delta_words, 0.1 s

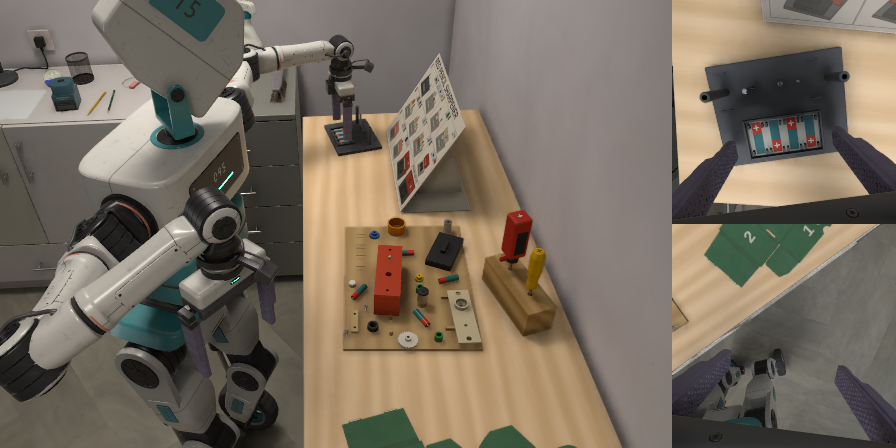R -178 793 664, 0 100 0, -65 0 -76, 128. L -8 1042 1730, 0 100 0, 26 0 -97, 116. Base. Camera 1094, -2 64 77, 100 3 0

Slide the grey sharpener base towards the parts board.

R right 0 L near 1 tipaway 0 B500500500
